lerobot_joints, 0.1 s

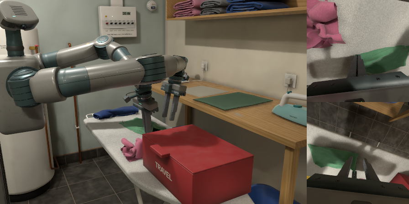R joints 100 26 -101 74 -71 91 37, 677 -166 962, -18 4 -98, 17 -98 -7, 43. L joints 108 -16 -114 78 -76 75 -80, 560 -178 915, 16 16 -97, -21 97 12, 2. Torso joints 664. Base. Camera 38 -1261 1369, 44 86 -25, 89 -46 -2
{"right_j1.pos": 99.5, "right_j2.pos": 26.0, "right_j3.pos": -101.0, "right_j4.pos": 74.2, "right_j5.pos": -71.0, "right_j6.pos": 91.1, "right_j7.pos": 36.5, "right_grip.pos": 34, "left_j1.pos": 108.0, "left_j2.pos": -15.9, "left_j3.pos": -114.2, "left_j4.pos": 78.5, "left_j5.pos": -75.8, "left_j6.pos": 75.2, "left_j7.pos": -79.6, "left_grip.pos": 2, "t1.pos": 663.9, "forward.pos": 0.0, "left.pos": 0.0, "turn_left.pos": 0.0}

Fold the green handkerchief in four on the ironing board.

{"right_j1.pos": 99.5, "right_j2.pos": 26.0, "right_j3.pos": -101.1, "right_j4.pos": 74.2, "right_j5.pos": -71.0, "right_j6.pos": 91.0, "right_j7.pos": 36.5, "right_grip.pos": 34, "left_j1.pos": 108.2, "left_j2.pos": -18.6, "left_j3.pos": -114.9, "left_j4.pos": 77.6, "left_j5.pos": -76.5, "left_j6.pos": 76.8, "left_j7.pos": -77.4, "left_grip.pos": 3, "t1.pos": 664.3, "forward.pos": 0.0, "left.pos": 0.1, "turn_left.pos": 0.0}
